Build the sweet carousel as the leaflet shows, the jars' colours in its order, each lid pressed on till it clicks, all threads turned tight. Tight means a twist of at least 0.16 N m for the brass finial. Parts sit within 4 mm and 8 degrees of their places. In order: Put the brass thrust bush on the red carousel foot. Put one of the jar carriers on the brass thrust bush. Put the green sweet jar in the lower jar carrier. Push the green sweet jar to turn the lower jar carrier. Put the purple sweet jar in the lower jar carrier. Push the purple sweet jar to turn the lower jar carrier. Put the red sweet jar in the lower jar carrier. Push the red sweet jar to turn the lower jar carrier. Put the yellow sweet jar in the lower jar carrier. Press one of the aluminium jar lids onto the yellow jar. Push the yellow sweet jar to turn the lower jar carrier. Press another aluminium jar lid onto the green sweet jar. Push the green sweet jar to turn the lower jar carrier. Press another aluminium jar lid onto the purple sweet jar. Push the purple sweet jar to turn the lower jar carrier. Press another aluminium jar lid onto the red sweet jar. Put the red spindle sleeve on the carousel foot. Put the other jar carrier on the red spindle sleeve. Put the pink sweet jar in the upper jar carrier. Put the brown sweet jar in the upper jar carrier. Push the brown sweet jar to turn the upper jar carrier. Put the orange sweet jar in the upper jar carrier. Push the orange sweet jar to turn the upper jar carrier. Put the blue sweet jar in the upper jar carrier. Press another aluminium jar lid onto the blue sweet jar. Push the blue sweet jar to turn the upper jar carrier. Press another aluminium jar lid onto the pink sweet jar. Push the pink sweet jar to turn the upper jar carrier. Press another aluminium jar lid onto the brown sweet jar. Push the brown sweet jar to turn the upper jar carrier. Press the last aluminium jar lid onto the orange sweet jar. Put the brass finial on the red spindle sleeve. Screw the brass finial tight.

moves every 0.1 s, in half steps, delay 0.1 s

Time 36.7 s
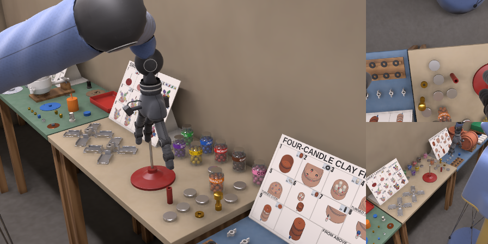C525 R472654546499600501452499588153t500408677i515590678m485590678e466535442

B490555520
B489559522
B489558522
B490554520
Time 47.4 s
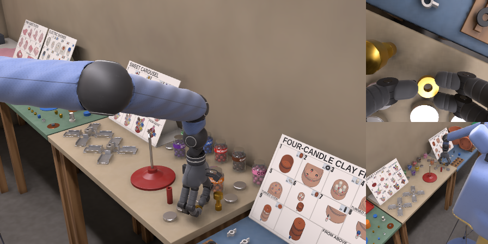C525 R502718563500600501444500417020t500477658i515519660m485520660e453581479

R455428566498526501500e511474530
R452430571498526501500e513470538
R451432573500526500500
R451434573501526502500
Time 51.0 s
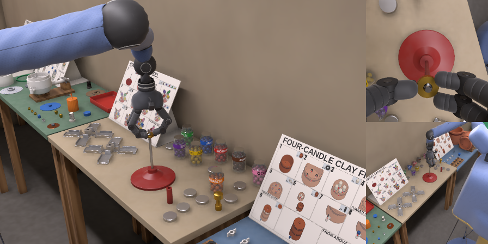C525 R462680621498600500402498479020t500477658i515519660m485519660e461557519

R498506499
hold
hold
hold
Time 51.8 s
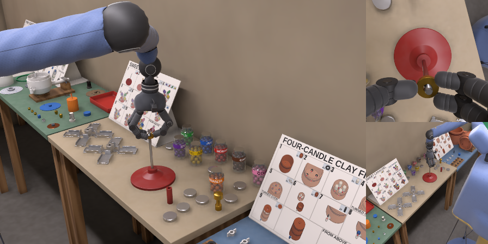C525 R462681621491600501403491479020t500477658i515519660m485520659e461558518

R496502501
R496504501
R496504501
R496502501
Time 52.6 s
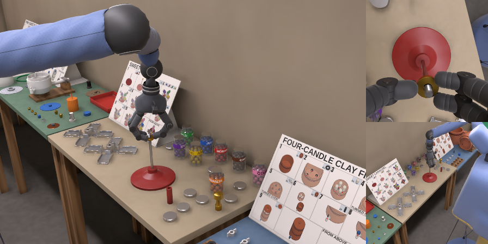C525 R462683621490600501403491479020t500477658i515519660m485519659e462560518

R498528499508500506500
R498534499515502508500
R499534498524502512500e495544433
R499530496530502516500
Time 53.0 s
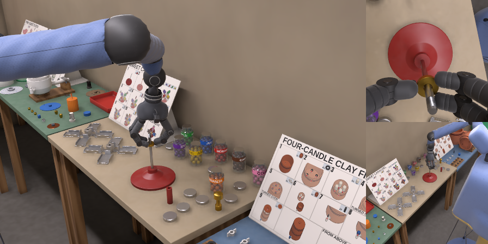C525 R462690621486599509403488479020t500477658i515519660m485519660e462565514

R499528496533504519500
R499530496532504517500
R499534496529502514500
R499538498522502512500
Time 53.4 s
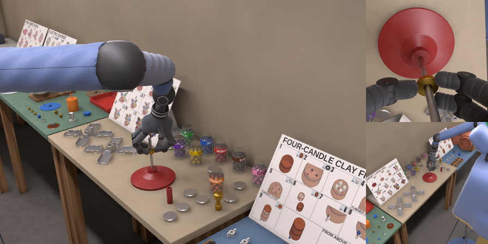C525 R462697621474592529405480477020t500477658i515519660m485519660e460576498

R498548499515502508500
R498556499
R498554499e504524507
R498544501
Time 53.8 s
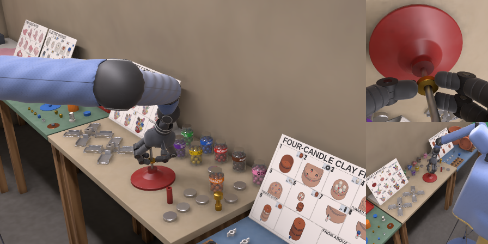C525 R462707621469588537406477476020t500477658i515519660m485519660e459585492

R498528501i500497499m500496498
R498514499i500498500m500497499
Rt500500501i500499500m500499500
R496504499t500499501i500500499m500500499
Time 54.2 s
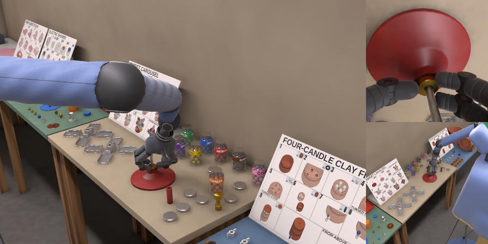C525 R462712621470588538405478476020t500478657i515519660m485520660e459587494

R496504499t500497501i500502499m500502499
Rt500495501i500503499m500503499
Rt500494502i500504500m500504500
Rt500493502
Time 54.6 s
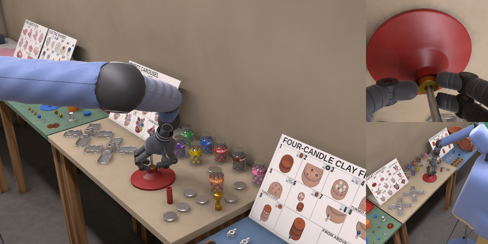C525 R462713621470588538405478476023t500477656i515522659m485522660e459587494

Rt500493503
R498500499t500493503
R503492495t500499501i500502500m500501500
R507486488t500502500
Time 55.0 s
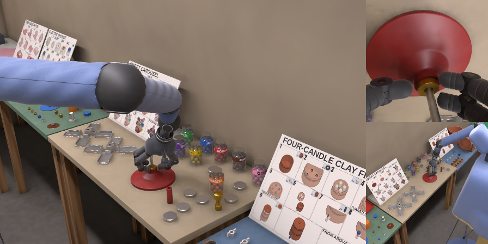C525 R462713621470588538405478476032t500470659i515524660m485525660e459587494

R514480477t500503500
R519474471
R517476474
R511484482
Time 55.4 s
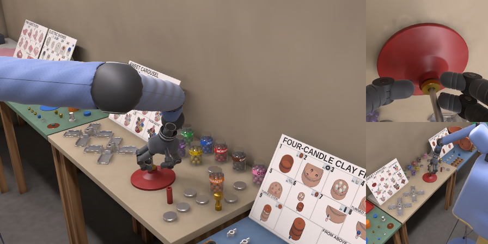C525 R466709616470588538405478476031t500473659i515525660m485525660e458586490

R506492492
hold
hold
hold
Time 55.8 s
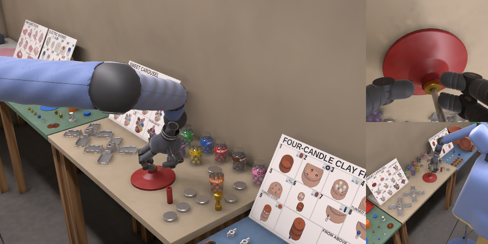C525 R468708614470588538405478476030t500473659i515525660m485525660e457585488

Rt500498503i500503503m500503503
Rt500485512i500516513m500516513
Rt500461520i500540520m500540520
Rt500449515i500549515m500549515
Rt500454505i500542505m500542505
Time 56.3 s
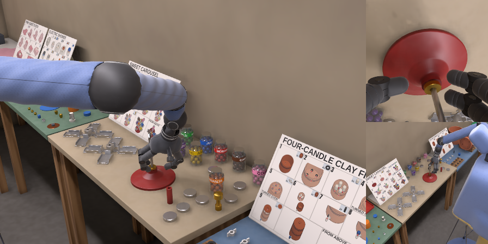C525 R468708614470588538405478476066t500456672i515544674m485544674e457585488

hold
Rt500487497i500514497m500514497
hold
Rt500498499i500505499
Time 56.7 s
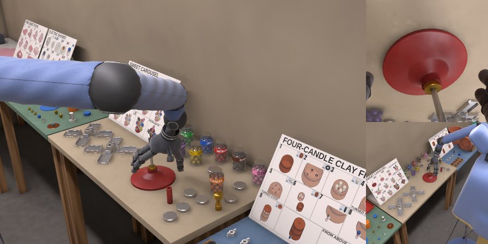C525 R468708614470588538405478476153t500410677i515586679m485586679e457585488

R493488504t500508500i500491500m500492500
R487474512497496497500t500512500i500487500m500488500
R474458531494492493500t500512500i500489500m500488500
R456446557489488491500t500509499i500489499m500489499e520462561
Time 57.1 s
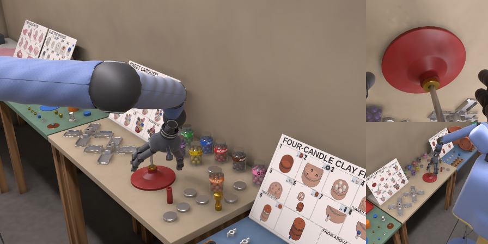C525 R467706615470588537406478476143t500416677i515581679m485581679e457584489

R441446574486486489500t500507500i500489500m500489500e524454589
R431454585486484488500t500506500i500488500m500489500
R428466586488484487500t500506500i500488500m500488500
R426476587488484487500t500507500i500488500m500488500e519474620
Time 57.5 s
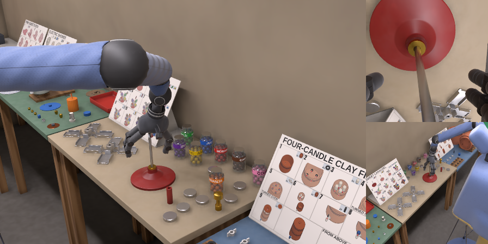C525 R456696628474593527407483468119t500427677i515567678m485567678e462575505

R426480589488484487500t500508500i500488500m500488500e514470631
R427484591488484487500t500509500i500488500m500488500e507470642
R425488591490484486500t500509500i500488500m500488500e500476640
R424494589489484484500t500509500i500488500m500488500e493480644
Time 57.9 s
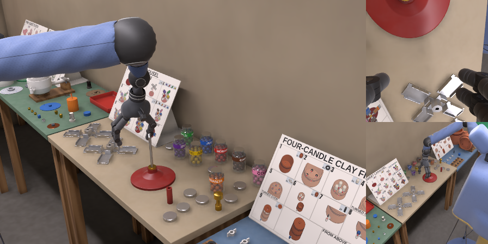C525 R439692649482597515410489458091t500437677i515551678m485551678e464567540

R424498589489484484500t500509500i500488500m500488500e485482646
R424504589489484484500t500509500i500488500m500488500e477490649
R428512586492484486500t500510500i500488500m500488500e469496647
R430524581492484486500t500511500i500495500m500495500e462504645
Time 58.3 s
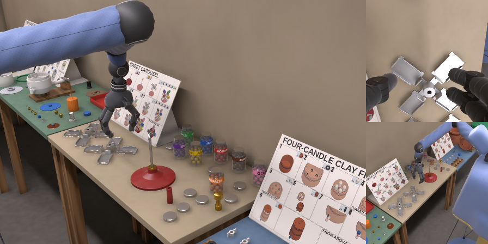C525 R425693665490599507414495449069t500447677i515538678m485538678e461565564

R443532567492486486500t500512500i500495500m500495500e463510622
R459534546495488489500t500512500i500496500m500496500e470516588
R478524523498492494500t500513500
Rt500503499i500497499m500497499
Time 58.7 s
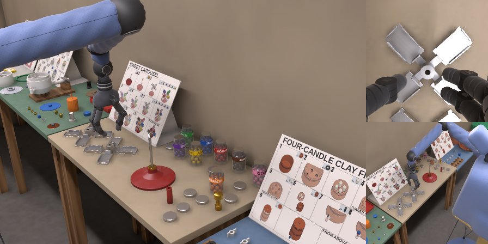C525 R414699679499600500420499440047t500461677i515530678m485530678e453565589

Rt500503500i500499500m500499500
Rt500503500
hold
R497506503
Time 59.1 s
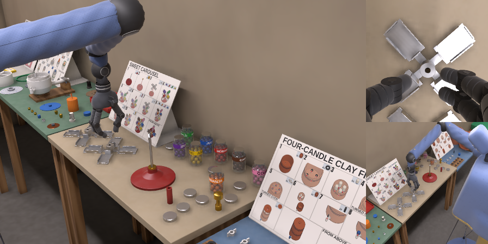C525 R413701680499600500421500439038t500468677i515528678m485528678e453566591

R496522501499500498500
R496540501
R496554501
R498554501
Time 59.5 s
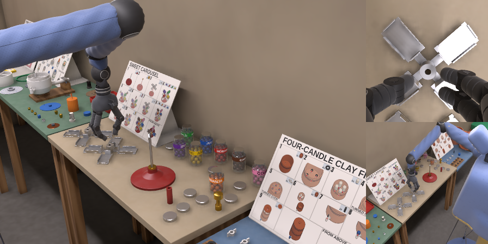C525 R413705681500600500421500439036t500470677i515528678m485528678e452569593

R499544498
R498530499
R498518501
R496512499i500502501m500503501
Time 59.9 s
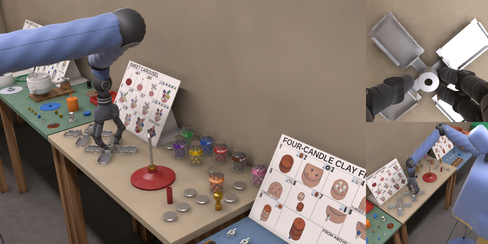C525 R413715680500600500421500439034t500470677i515527678m485526677e452576594

R496510499t500506500i500497501m500497501
Ri500496501
Rt500506499i500501500m500501500
Rt500506500m500502500
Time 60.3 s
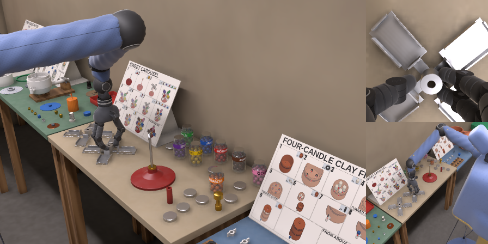C525 R413717680500600500421499439028t500474677i515525678m485525678e452578595

Rt500505500
Rt500504500
Rt500501500
Rt500507497i500495499m500495499
Rt500513494i500489497m500489497
Rt500519492i500485496m500485496
hold
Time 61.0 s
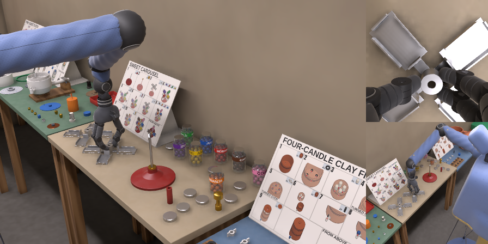C525 R413717680500600500421500439022t500481676i515525677m485525677e452578595

Ri500486496
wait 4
R498488499e501492498
R499476496500502500500e502484493
R511454486e508470477
R521434471499504498500t500515494i500487496m500488496e514458456
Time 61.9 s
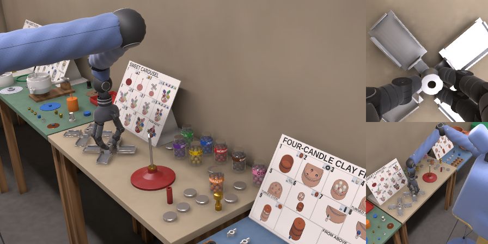C525 R413714680500600500420500440021t500482676i515525678m485525678e453574593

R535420456501504498500t500516493i500486495m500486495e519446436
R544422443500506500500t500517493i500485495e521450423
R550424437498506501500e521454417
R551428435498506501500e518456413
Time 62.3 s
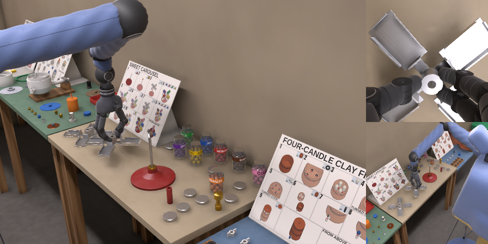C525 R420701671501600501418501442021t500482676i515525678m485525677e456565581

R551432435498506501500e514456412
R553430434e511460411
R553430434498504501500e509464410
R553432432498506501500e503462413
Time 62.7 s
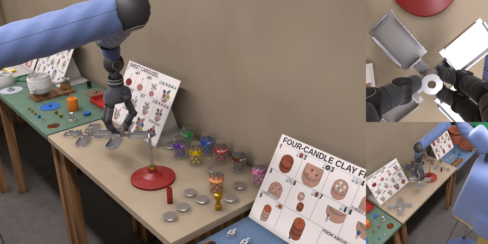C525 R432687657500600501416501445021t500482676i515525678m485525677e460556562

R553436432498506501500e501464412
R553434432500506500500e498468409
R555436432500506500500e495472412
R557438431498506501500
